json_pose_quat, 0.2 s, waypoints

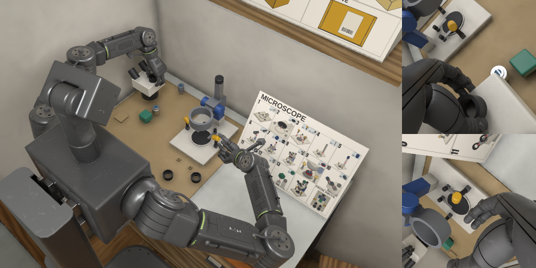R 503 -64 189, 17 98 7, 20 4 -98, 52, tips 13 7 104, 20 71 105, 5 72 105, -8 33 55, -18 33 50. L 595 366 151, -1 33 -94, -2 94 33, 36, tips 13 -16 104, 20 -64 105, 5 -64 105, -9 -35 47, -18 -35 43. Base. Camera -184 -555 1278, 48 40 -78, 64 -77 0
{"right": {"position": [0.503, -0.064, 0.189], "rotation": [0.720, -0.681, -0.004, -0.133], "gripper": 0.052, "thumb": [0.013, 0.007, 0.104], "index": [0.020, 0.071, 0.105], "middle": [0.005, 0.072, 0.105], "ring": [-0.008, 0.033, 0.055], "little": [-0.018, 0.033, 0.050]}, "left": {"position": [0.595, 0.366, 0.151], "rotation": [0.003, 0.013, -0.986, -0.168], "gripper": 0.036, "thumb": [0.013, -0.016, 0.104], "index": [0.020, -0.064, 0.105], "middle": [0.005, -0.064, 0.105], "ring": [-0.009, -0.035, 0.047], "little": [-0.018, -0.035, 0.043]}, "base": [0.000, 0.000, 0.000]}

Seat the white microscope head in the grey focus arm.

{"right": {"position": [0.503, -0.065, 0.189], "rotation": [0.721, -0.680, -0.004, -0.133], "little": [-0.018, 0.033, 0.049]}, "left": {"position": [0.602, 0.332, 0.188], "rotation": [0.016, 0.102, -0.980, -0.169], "gripper": 0.021, "thumb": [0.015, -0.047, 0.094], "index": [0.018, -0.047, 0.101], "middle": [0.004, -0.047, 0.099], "ring": [-0.008, -0.035, 0.048], "little": [-0.018, -0.034, 0.043]}}
